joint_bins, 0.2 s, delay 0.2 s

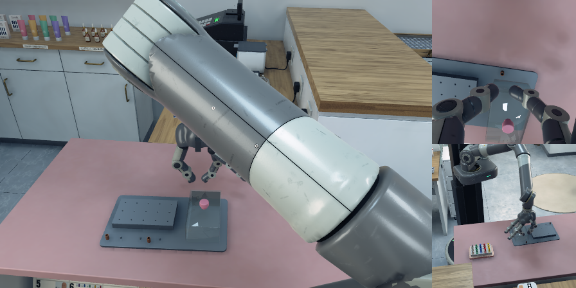R joints -43 63 -51 86 36 69 58, 672 110 99, -1 0 -100, -18 -98 0, 15, tips 0 -20 176, 30 123 159, 0 18 178, -30 125 157. Torso joints 827. Base. Camera -74 253 697, 81 -21 -55, -24 -97 1

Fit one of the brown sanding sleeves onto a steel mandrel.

128 128 128 128 128 128 128 25 128 128 128 128 128 128 128 128 128 128 128 128 128 128 128 128
